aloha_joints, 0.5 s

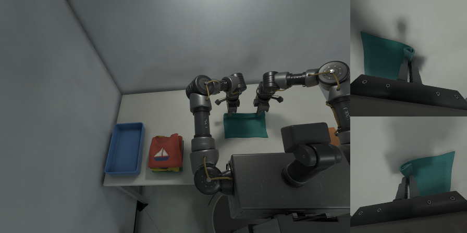R joints 108 4 -125 87 -58 24 84, 541 -82 51, -8 0 -100, -100 2 8, 7. L joints 106 5 -122 84 -63 23 78, 552 89 50, -7 1 -100, 100 -2 -7, 7. Torso joints 634. Base. Camera -127 278 1074, 55 13 -83, 1 -99 -14
[1.848, 0.091, -2.125, 1.468, -1.093, 0.394, 1.355, 0.06, 1.885, 0.078, -2.178, 1.522, -1.011, 0.414, 1.467, 0.06, 0.634, 0.000, 0.000, 0.000]

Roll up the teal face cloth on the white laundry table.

[1.871, 0.157, -2.098, 1.724, -1.037, -0.002, 1.529, 0.06, 1.913, 0.122, -2.158, 1.764, -0.975, 0.009, 1.627, 0.06, 0.634, 0.000, 0.000, 0.000]
